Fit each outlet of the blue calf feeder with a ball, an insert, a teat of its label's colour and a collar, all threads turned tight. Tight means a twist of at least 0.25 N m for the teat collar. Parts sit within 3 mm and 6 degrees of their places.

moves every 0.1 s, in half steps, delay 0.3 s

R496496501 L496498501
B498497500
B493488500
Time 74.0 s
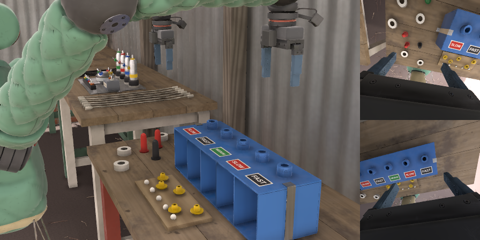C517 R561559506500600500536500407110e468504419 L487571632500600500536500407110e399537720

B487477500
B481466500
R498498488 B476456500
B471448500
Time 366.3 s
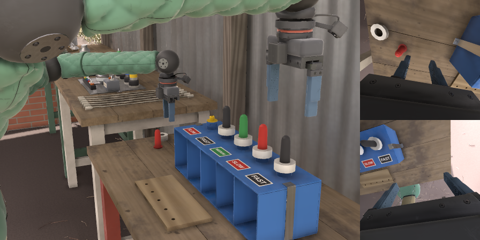C517 R553559446500600500536500407110e460505359 L488624644500600500537500407046e366576677

L484518515
L494508505
hold
hold
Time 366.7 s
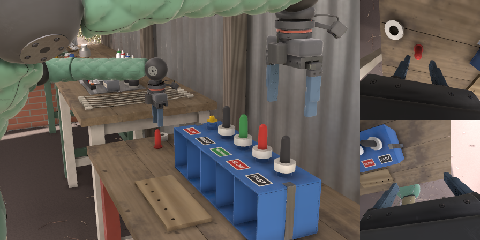C517 R553559446500600500536500407110e460506359 L478633656500600500536500407046e353580680

hold
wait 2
L501496494
hold
hold
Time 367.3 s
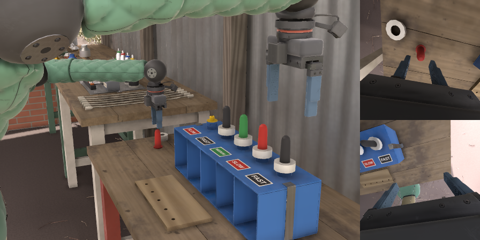C517 R553559446500600500536500407110e460506359 L478634656500600500537500407046e353581680

hold
L499506498
L499518498
L499536498
L499552498
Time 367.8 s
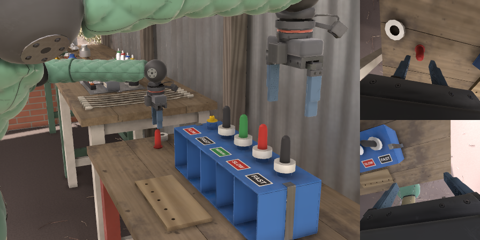C517 R553559446500600500536500407110e460506359 L478634656500600500537500407046e353581680

L499562498
L497558500
L496550498e510512500
L497538497
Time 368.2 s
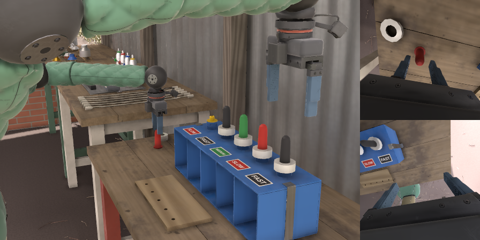C517 R553559446500600500536500407110e460506359 L478643656500600500537500407046e354584680

L500520497
L499512498
L500502500
hold
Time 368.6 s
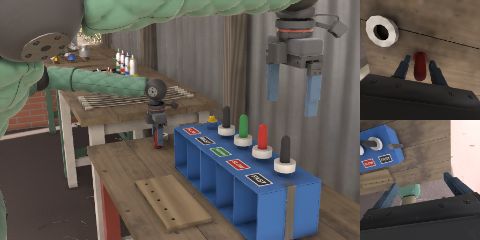C517 R553558446500600500536500407110e460505359 L478653656500600500536500407046e354586680

hold
L499496498502500499475
hold
hold
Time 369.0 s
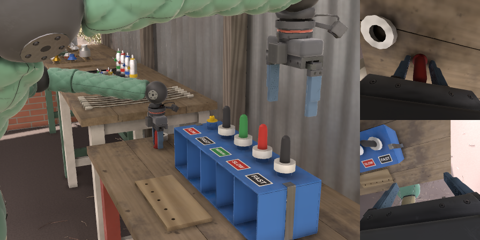C517 R553559446500600500536500407110e460505359 L478654656500600500537500407046e354587680

L499498498
hold
L499498498500500500497
hold
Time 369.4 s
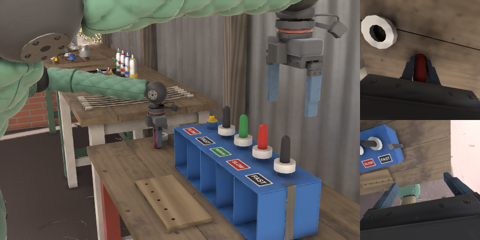C517 R553559446500600500536500407110e460505359 L478654656500600500537500407024e354587680

hold
L499484498
L499470496
L509454485
L521442472
L537432454
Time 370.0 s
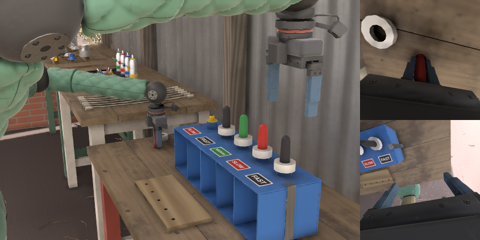C517 R553559446500600500536500407110e460505359 L478653656500600500537500407022e354586680

L549428442e570472487
L555426435e577468484
L553426436e577468481
L552426434
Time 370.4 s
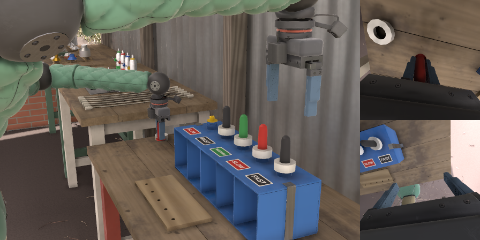C517 R553558446500600500536500407110e460505359 L484641649500600500537500407022e362582678

L552426437
L552426437
L552430437e578470470
L555432435e582466464
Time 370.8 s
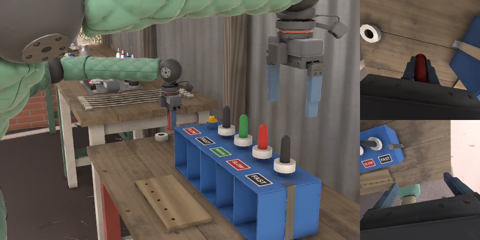C517 R553559446500600500536500407110e460505359 L495626636500600501537500407022e377575674

L554438433e582470461
L558444429e584474457
L560450428e586476453
L558460429e586482451
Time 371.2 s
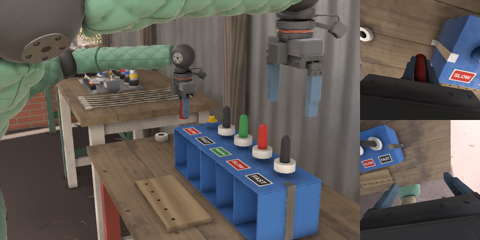C517 R553559446500600500536500407110e460505359 L506614624500600500537500407022e388569670

L555470432e579486451
L547482444e570494456
L536492455e553498464
L523504471
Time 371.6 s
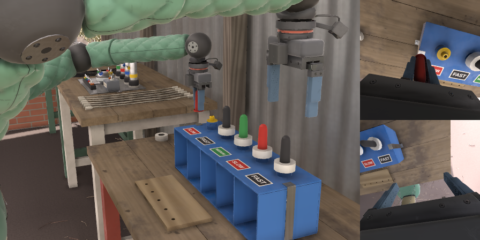C517 R553559446500600500536500407110e459505359 L520603607500600501537501407022e408562659

L510512487
L503508497
hold
hold
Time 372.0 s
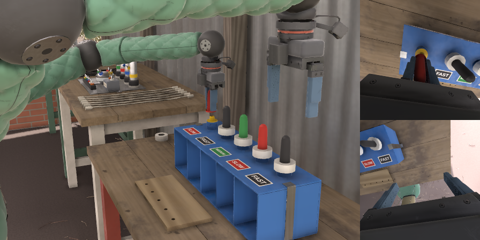C517 R553559446500600500536500407110e459505359 L527603599500600501537501407022e414562654

hold
hold
hold
L494498505
